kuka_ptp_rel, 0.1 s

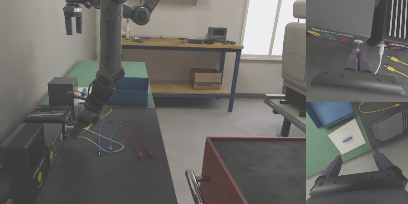R joints 28 -11 -29 84 11 -114 21, 515 3 375, 0 0 -100, 0 100 0, 94. L joints 30 59 -115 79 24 -30 -73, 301 468 52, 52 15 -84, 27 -96 0, 11. Torso joints 784. Base. Camera -149 1301 511, 17 -93 -33, -98 -20 4

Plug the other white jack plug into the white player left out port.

L: PTP_REL {A1 0.14, A2 -0.10, A3 0.17, A4 -0.37, A5 -0.41, A6 0.27, A7 0.20}
L: GRIP(0.5)
